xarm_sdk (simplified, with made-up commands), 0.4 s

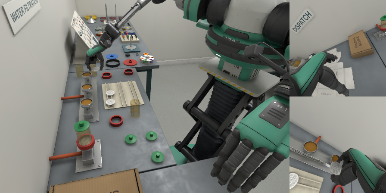R 422 -531 115, 1 -1 -100, 88 -48 1, 26, tips 15 17 125, 15 74 125, 6 43 71, -10 41 63, -22 39 57. L 440 270 287, 1 0 -100, -100 0 -1, 96, tips 15 12 123, 21 -106 124, 4 -106 125, -13 -107 122, -28 -104 102. Camera 714 330 585, -48 -64 -60, -82 57 3
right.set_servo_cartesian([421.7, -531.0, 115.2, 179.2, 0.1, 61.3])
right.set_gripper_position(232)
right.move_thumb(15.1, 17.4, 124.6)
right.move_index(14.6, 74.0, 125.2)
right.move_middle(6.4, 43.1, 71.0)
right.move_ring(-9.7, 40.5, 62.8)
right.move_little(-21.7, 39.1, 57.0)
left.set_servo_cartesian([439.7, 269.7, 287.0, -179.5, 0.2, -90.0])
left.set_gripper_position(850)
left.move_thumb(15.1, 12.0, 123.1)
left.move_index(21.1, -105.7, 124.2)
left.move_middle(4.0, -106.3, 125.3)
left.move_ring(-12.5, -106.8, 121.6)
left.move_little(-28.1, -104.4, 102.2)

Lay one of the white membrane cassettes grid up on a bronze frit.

right.set_servo_cartesian([462.8, -558.7, 131.8, 178.8, 0.1, 62.7])
right.set_gripper_position(100)
right.move_thumb(15.1, 20.7, 124.4)
right.move_index(14.8, 71.2, 124.8)
right.move_middle(6.4, 43.1, 70.9)
right.move_ring(-9.8, 40.6, 63.3)
right.move_little(-21.5, 39.1, 56.8)
left.set_servo_cartesian([439.6, 269.7, 287.0, -179.5, 0.2, -90.0])
